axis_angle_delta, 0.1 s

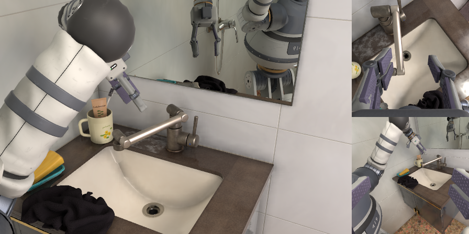R 291 -86 1125, -10 99 -7, 97 8 -21, 120. L 331 546 1002, 50 10 -86, 17 -99 -1, 60. Camera 176 -236 1353, 28 85 -45, 95 -31 0

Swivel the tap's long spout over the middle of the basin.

right position: 0.0 0.0 0.0; rotation: -0.09 -0.53 0.84 0.1
left position: 0.9 2.7 -3.9; rotation: 0.15 -0.94 0.31 9.7; gripper: 6.0
